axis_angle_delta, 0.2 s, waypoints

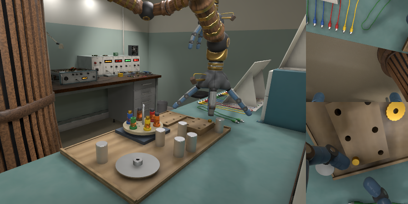R 740 -29 70, 0 0 -100, 17 99 0, 38, tips 0 -28 162, 146 0 158, 0 29 163, -146 0 157. L 777 327 338, 0 0 -100, 37 -93 0, 195, tips 0 110 179, 110 0 179, 0 -110 179, -110 0 179. Camera 548 -838 330, -5 96 -26, 100 6 3

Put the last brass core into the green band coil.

right position: 0.2 -0.2 -2.2; gripper: 3.0; thumb: 0.0 0.5 0.0; index: 0.0 0.0 0.0; middle: 0.0 -0.5 0.0; ring: -0.1 0.0 0.0
left position: 0.0 0.0 0.0
